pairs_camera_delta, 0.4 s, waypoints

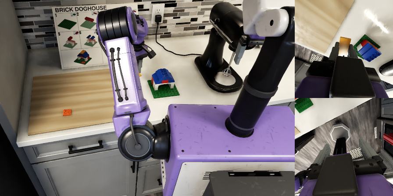R 360 -131 847, -6 72 69, 100 2 7, 94. L -57 -119 1091, -7 72 69, 79 -38 48, 31. Base. Camera 795, 7 -72 -69

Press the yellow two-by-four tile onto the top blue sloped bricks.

L: position x=+113 y=-22 z=+34 rotation rx=-1.2 ry=+13.4 rz=+12.7 grip=-10 | base forward=+0 left=+0 turn_left=+0.0
